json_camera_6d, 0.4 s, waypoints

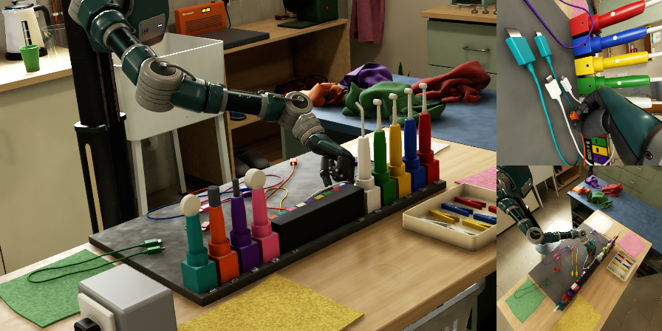R 199 64 1757, -6 97 -24, 95 -1 -31, 0, tips 15 38 124, 17 60 126, 7 44 66, -10 40 58, -22 40 53. Base. Camera 710, -8 -94 -34
{"arm": {"position": [0.199, 0.064, 1.757], "rotation": [0.301, 0.247, 0.921, 0.951, -0.014, -0.307], "gripper": 0.000, "thumb": [0.015, 0.038, 0.124], "index": [0.017, 0.060, 0.126], "middle": [0.007, 0.044, 0.066], "ring": [-0.010, 0.040, 0.058], "little": [-0.022, 0.040, 0.053]}, "base": [0.000, 0.000, 0.000]}

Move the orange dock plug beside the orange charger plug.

{"arm": {"position": [0.196, 0.036, 1.754], "rotation": [0.303, 0.248, 0.920, 0.951, -0.016, -0.309], "gripper": 0.000, "thumb": [0.017, 0.055, 0.118], "index": [0.019, 0.040, 0.118], "middle": [0.007, 0.045, 0.063], "ring": [-0.010, 0.041, 0.057], "little": [-0.021, 0.041, 0.051]}, "base": [0.000, 0.000, 0.000]}
